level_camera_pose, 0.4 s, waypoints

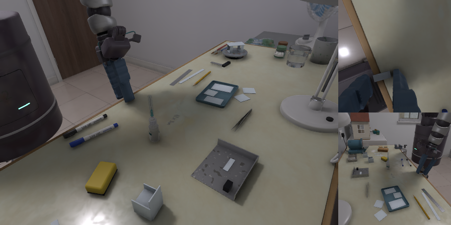R -159 365 618, 19 96 -20, 64 -28 -72, 40. Camera 1127, -3 58 82, 100 5 0
R460591405519596480564472428040

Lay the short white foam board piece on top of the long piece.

R459592406518596478562472426036
